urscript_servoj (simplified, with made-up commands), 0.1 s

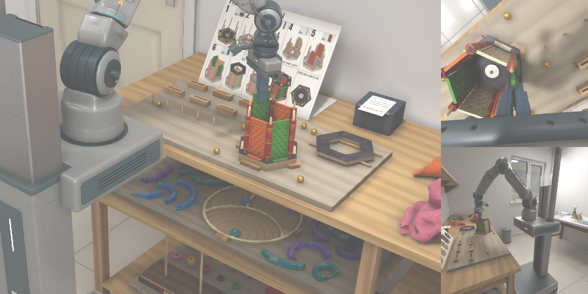R joints -11 40 -46 109 39 47 -26, 498 -197 170, 0 0 -100, 51 86 0, 4. Torso joints 586. Base. Camera -1045 -1118 1027, 72 49 -50, 58 -81 5
servoj([-0.1847, 0.7042, -0.8039, 1.9107, 0.6842, 0.8271, -0.4600])
rq_move(246)
set_torso([0.586])
set_base([0.000, 0.000, 0.0000])

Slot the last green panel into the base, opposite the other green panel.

servoj([-0.1707, 0.7193, -0.7843, 1.9188, 0.7045, 0.8002, -0.4773])
rq_move(255)
